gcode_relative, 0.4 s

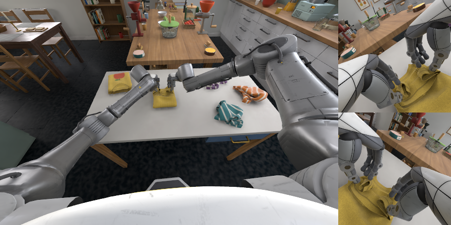R 756 -72 871, 2 15 -99, 98 20 5, 17, tips 16 34 135, 25 68 136, 6 68 135, -11 66 131. L 757 28 872, 3 -16 -99, -98 21 -6, 16, tips 16 -34 134, 25 -67 136, 6 -67 135, -11 -67 131. Base. Camera 131 -7 1412, 60 -5 -80, -9 -100 0

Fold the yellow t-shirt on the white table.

T1 G91 G1 X-26.1 Y-0.1 Z2.0 A-0.2 B-2.4 C-0.1 S4.5
T1 M100 (thumb) 0.8 9.3 -2.5
T1 M100 (index) -0.4 -6.7 -2.0
T1 M100 (middle) 0.0 -3.9 -0.9
T1 M100 (ring) 0.0 -4.3 0.2
T2 G91 G1 X-25.7 Y0.2 Z2.4 A0.1 B-2.3 C0.1 S0.0
T2 M100 (thumb) 0.5 -6.4 -1.9
T2 M100 (index) -0.5 4.2 -0.6
T2 M100 (middle) 0.1 1.2 -0.1
T2 M100 (ring) 0.0 6.8 0.0
